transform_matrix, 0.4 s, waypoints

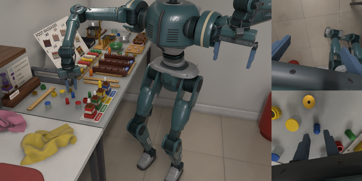R 457 -350 62, 0 0 -100, -87 49 0, 30. L 305 396 373, 0 0 -100, 0 -100 0, 110. Base. Camera 1174 568 753, -70 -48 -53, -57 82 1
right matrix: -0.486 -0.874 0.001 0.457 -0.874 0.486 0.000 -0.350 0.000 -0.001 -1.000 0.062; gripper: 0.030
left matrix: 1.000 0.001 0.001 0.305 0.001 -1.000 0.001 0.396 0.001 -0.001 -1.000 0.373; gripper: 0.110
base: 0.000 0.000 0.000

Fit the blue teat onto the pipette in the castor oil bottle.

right matrix: -0.486 -0.874 0.001 0.456 -0.874 0.486 0.000 -0.350 0.000 -0.001 -1.000 0.015
